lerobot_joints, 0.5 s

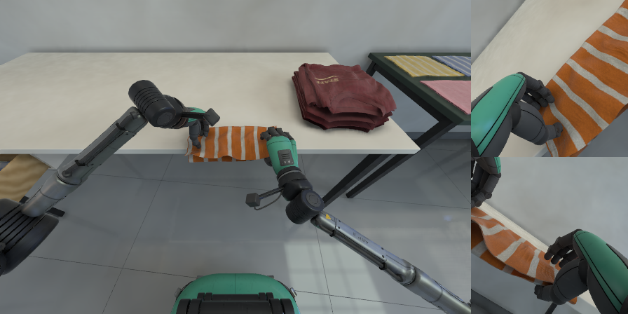R joints 21 43 -43 129 -45 -48 76, 539 -94 786, 76 12 -64, 63 10 77, 43, tips 15 13 124, 21 72 125, 4 72 125, -13 72 121, -28 75 109. L joints 58 38 -43 117 35 -85 39, 559 107 797, 3 0 -100, -97 23 -3, 36, tips 15 -21 124, 21 -72 125, 4 -72 125, -12 -73 121, -27 -75 109. Torso joints 128. Base. Head 0 35. Camera 209 0 1152, 62 0 -79, 0 -100 0
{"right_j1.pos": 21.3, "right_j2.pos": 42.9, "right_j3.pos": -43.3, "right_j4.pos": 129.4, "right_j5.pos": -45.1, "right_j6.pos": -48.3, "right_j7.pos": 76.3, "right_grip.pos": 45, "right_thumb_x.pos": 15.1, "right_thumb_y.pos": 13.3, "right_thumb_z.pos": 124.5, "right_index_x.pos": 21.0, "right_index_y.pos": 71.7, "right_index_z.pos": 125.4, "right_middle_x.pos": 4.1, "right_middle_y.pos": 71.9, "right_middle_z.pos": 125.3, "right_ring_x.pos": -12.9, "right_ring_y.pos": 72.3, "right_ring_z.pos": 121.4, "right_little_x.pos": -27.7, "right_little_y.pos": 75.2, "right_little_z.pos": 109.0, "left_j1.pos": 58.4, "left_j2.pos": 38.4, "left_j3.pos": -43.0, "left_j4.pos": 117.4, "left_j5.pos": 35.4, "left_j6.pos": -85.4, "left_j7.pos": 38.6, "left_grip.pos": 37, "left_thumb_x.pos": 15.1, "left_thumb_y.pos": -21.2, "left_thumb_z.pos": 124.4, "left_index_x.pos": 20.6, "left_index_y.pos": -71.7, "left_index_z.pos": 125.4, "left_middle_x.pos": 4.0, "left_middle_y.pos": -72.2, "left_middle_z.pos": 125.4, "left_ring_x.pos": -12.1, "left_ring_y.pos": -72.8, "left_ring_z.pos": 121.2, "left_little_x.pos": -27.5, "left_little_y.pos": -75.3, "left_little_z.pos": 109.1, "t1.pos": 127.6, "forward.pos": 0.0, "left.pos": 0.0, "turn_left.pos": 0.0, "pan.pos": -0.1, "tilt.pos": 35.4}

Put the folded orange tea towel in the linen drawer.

{"right_j1.pos": 20.5, "right_j2.pos": 43.8, "right_j3.pos": -43.0, "right_j4.pos": 132.0, "right_j5.pos": -44.1, "right_j6.pos": -49.7, "right_j7.pos": 75.1, "right_grip.pos": 25, "right_thumb_x.pos": 15.0, "right_thumb_y.pos": 28.2, "right_thumb_z.pos": 123.1, "right_index_x.pos": 21.0, "right_index_y.pos": 66.0, "right_index_z.pos": 124.4, "right_middle_x.pos": 4.1, "right_middle_y.pos": 67.5, "right_middle_z.pos": 125.0, "right_ring_x.pos": -12.8, "right_ring_y.pos": 65.0, "right_ring_z.pos": 121.4, "right_little_x.pos": -27.6, "right_little_y.pos": 66.7, "right_little_z.pos": 109.1, "left_j1.pos": 58.2, "left_j2.pos": 38.4, "left_j3.pos": -43.1, "left_j4.pos": 117.2, "left_j5.pos": 35.4, "left_j6.pos": -85.2, "left_j7.pos": 38.6, "left_grip.pos": 38, "left_thumb_x.pos": 15.8, "left_thumb_y.pos": -20.7, "left_thumb_z.pos": 124.0, "left_index_x.pos": 20.6, "left_index_y.pos": -71.8, "left_index_z.pos": 125.5, "left_middle_x.pos": 4.0, "left_middle_y.pos": -73.1, "left_middle_z.pos": 125.4, "left_ring_x.pos": -12.1, "left_ring_y.pos": -72.7, "left_ring_z.pos": 121.3, "left_little_x.pos": -27.5, "left_little_y.pos": -75.3, "left_little_z.pos": 109.1, "t1.pos": 127.4, "forward.pos": 0.1, "left.pos": 0.0, "turn_left.pos": 0.0, "pan.pos": -0.1, "tilt.pos": 35.4}
